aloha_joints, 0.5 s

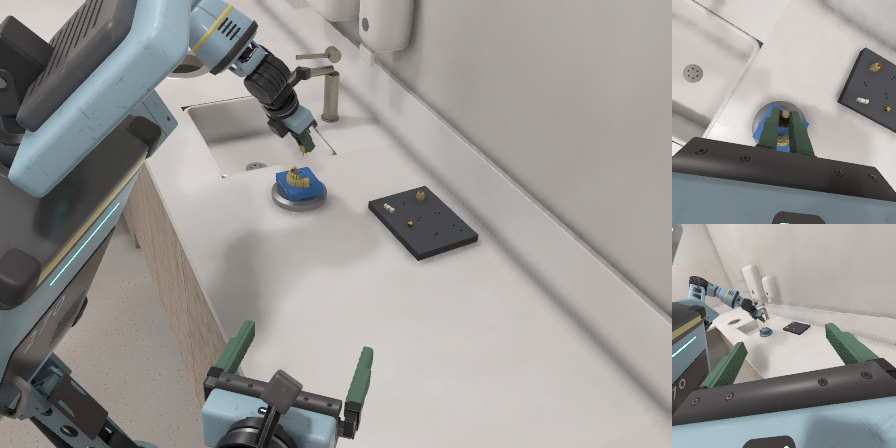R joints 76 38 -15 104 -59 72 -36, 488 -151 400, 3 100 -7, 100 -3 1, 110. L joints 59 126 -70 121 65 -38 -99, 271 668 125, 27 41 -87, 83 -56 0, 15. Torso joints 414. Base. Camera 604 -612 917, -16 78 -61, 97 23 5
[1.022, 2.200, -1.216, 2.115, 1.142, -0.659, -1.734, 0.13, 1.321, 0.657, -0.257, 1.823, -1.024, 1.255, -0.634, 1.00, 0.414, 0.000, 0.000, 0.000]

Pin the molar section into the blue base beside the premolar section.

[1.043, 2.157, -1.328, 2.111, 0.988, -0.613, -1.632, 0.00, 1.320, 0.657, -0.257, 1.824, -1.024, 1.255, -0.634, 1.00, 0.414, 0.000, 0.000, 0.000]
